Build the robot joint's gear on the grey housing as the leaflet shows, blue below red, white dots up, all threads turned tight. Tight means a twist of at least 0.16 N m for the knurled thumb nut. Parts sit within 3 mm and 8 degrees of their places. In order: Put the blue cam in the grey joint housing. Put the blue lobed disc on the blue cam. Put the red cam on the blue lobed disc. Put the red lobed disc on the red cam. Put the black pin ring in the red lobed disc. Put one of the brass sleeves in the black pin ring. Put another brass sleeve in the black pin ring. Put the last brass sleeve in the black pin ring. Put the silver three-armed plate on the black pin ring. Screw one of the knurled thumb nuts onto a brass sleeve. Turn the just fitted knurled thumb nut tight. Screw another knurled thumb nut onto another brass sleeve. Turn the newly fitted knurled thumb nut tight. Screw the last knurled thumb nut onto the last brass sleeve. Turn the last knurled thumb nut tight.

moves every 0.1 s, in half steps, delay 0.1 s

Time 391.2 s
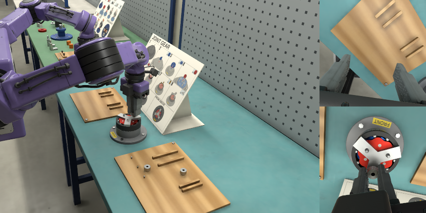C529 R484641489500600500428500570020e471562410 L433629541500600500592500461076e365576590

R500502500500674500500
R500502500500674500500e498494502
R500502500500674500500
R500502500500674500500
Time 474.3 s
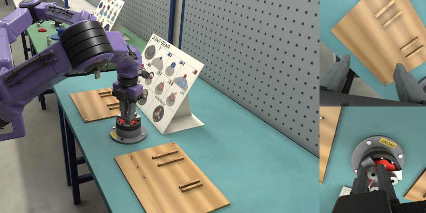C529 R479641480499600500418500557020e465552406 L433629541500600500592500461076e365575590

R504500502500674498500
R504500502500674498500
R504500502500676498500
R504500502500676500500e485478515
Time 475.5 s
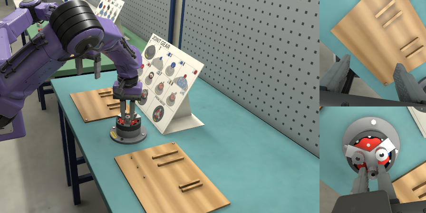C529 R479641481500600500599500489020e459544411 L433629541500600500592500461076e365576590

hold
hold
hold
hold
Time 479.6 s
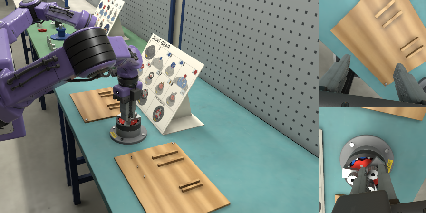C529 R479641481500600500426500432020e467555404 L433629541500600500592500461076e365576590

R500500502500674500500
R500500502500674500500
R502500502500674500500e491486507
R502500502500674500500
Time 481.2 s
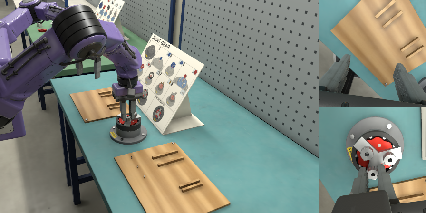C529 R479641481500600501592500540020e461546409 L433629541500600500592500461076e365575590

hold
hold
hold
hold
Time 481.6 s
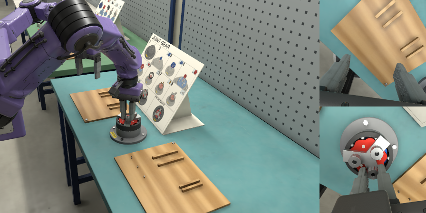C529 R479641481500600500597500476020e458543412 L433629541500600500592500461076e365576590

hold
R500500500500452500510
R500500500498402500505
R500500500498356500500
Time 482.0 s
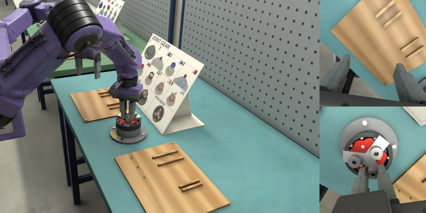C529 R479641481501600500597500477025e458543412 L433629541500600500592500461076e365575590

R500500498500338500500
R500500498500330500500
R500500498500328500500
R500500500500326500500e513516489
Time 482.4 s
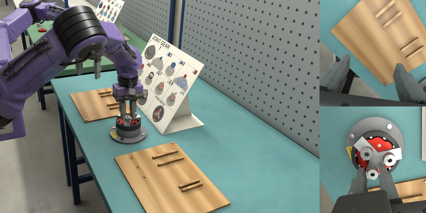C529 R479641481500600500586500551025e461547409 L433629541500600500592500461076e365576590

R500500500500326500500
R500498502500326500500
R500500500500326500500
R500500500500328500500
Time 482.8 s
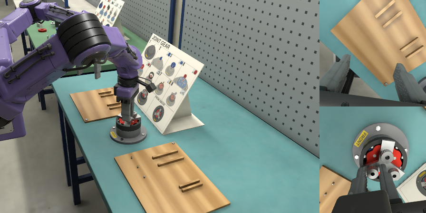C529 R479641481500600500514500599025e463549407 L433629541500600500592500461076e365575590

R500500500500328500500
R500500500500328500500
R500500500500326500500
R500498500500326500500e504508494
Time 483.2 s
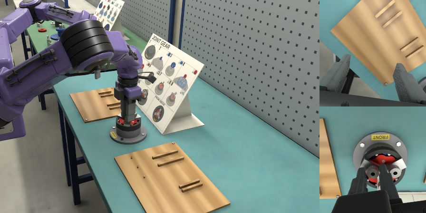C529 R479641481500600500432500573025e465552406 L433629541500600500592500461076e365575590

R500500498500326500500
R500500500500326500500
R500500500500326500500
R500500500500326500500
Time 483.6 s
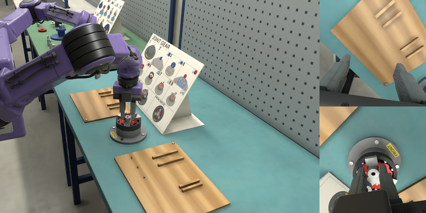C529 R479641481500600500400500492025e466553405 L433629541500600500592500461076e365575590

R500500500500328500500
R500500500500328500500
R500500500500328500500
R500500500500326500500e500502498
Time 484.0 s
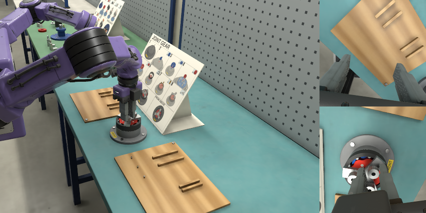C529 R479641481500600500435500424025e467555404 L433629541500600500592500461076e365575590

R500500500500326500500
R500500500500326500500
R500500500500342500475
R500500500500426500500
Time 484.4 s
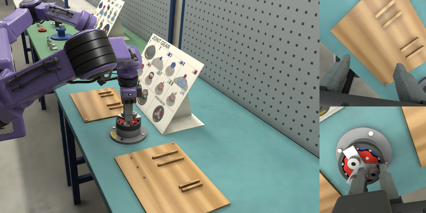C529 R479641481500600500529500404025e467556403 L433629541500600500592500461076e365576590

R500500500500524500500
R500500500500606500500
R500500500500650500500
R500500500500666500500e496490506
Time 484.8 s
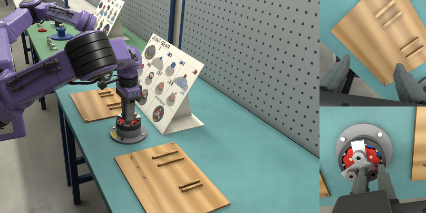C529 R479641481500600500552500415019e468556403 L433629541500600500592500461076e365576590

R500500500500672500500
R500500500500674500500
R500500502500674500500
R500500502500674500500
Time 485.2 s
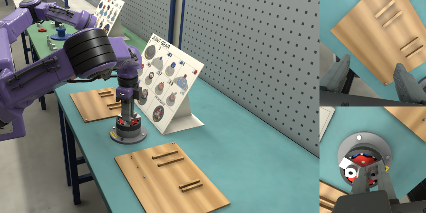C529 R479641481500600500461500408019e467555404 L433629541500600500592500461076e365575590

R500500502500674500500e494490505
R500500502500674500500
R500500502500674500500
R500500502502674500500
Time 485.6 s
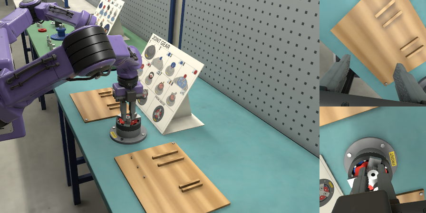C529 R479641480500600500404500473019e466554405 L433629541500600500592500461076e365576590

R500500502502674500500e491486507
R502500502500674500500
R502500502500674500500
R502500502500674500500
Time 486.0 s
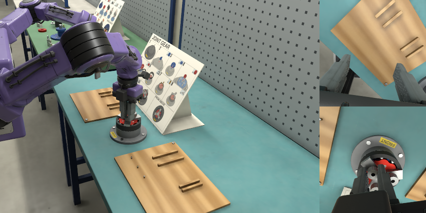C529 R479641480500600500419500559019e465552405 L433629541500600500592500461076e365576590

R502500502500674500500
R502500502500676500500
R502500502500676500500
R500500500500678500500e485478515
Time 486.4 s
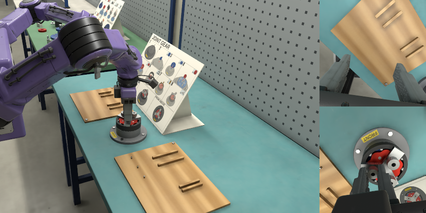C529 R479641481500600500494500600020e464550406 L433629541500600500592500461076e365576590

R500498502500668500500
R500498502500626500500
R500498502500578500500
hold
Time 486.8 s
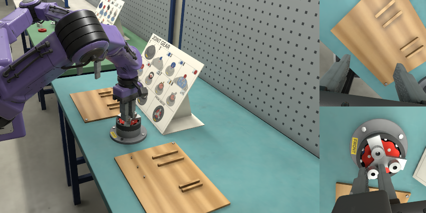C529 R479641481500600500572500570020e462547408 L433629541500600500592500461076e365575590

hold
hold
hold
hold
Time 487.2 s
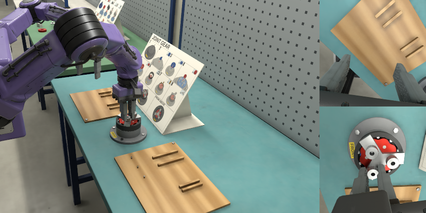C529 R479641481500600500581500558019e462547409 L433629541500600500592500461076e365575590

R502498500500548500500
R502498500500588500500
R502498500500592500500
hold
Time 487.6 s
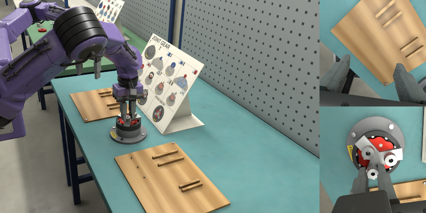C529 R479641481500600500593500538020e461546409 L433629541500600500592500461076e365575590

hold
hold
hold
hold
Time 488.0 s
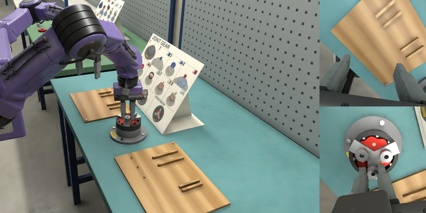C529 R479641481500600500598500519020e461546410 L433629541500600500592500461076e365575590

R500500500500502500510
R500500500500500500506
R500498500
R500482500
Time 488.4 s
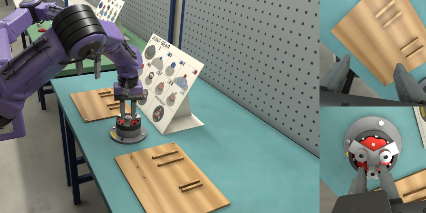C529 R479641481500600500598500518025e461546410 L433629541500600500592500461076e365575590

R500462494
R506448470
R513446441
R522458405
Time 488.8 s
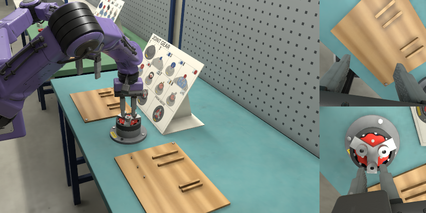C529 R480636479500600500598500519025e459544408 L433629541500600500592500461076e365575590

R528472380
R531482364
R532488358e459508384
R532492356498500500500
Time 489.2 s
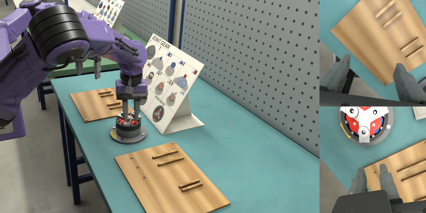C529 R484631462500600501598500519025e455543392 L433629541500600500592500461076e365576590

R532492356
R532492356
R532492356e453554388
R531494368e474616370
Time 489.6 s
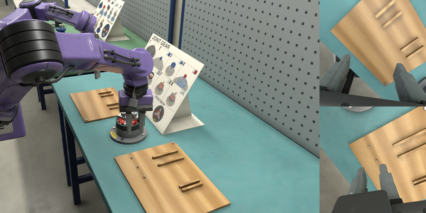C529 R488630443500600501598500519025e448546375 L433629541500600500592500461076e365576590

R528496382e493676369
R524498398e501702388
R521498409e498688422
R516498429e494640453
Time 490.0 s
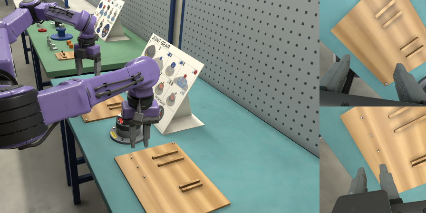C529 R493629423500600501598500520025e445566356 L433629541500600500592500461076e365576590

R510498453e492584477
Re499544492
hold
hold
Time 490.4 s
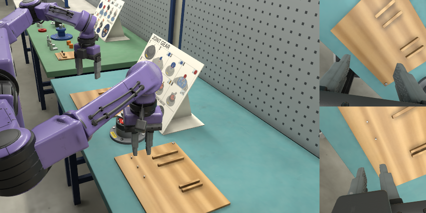C529 R495628416500600501598500519025e444584350 L433629541500600500592500461076e365576590

R500502498
hold
hold
hold
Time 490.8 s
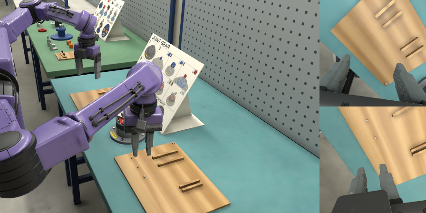C529 R495629416500600500598500519025e444585350 L433629541500600500592500461076e365575590

hold
hold
hold
hold
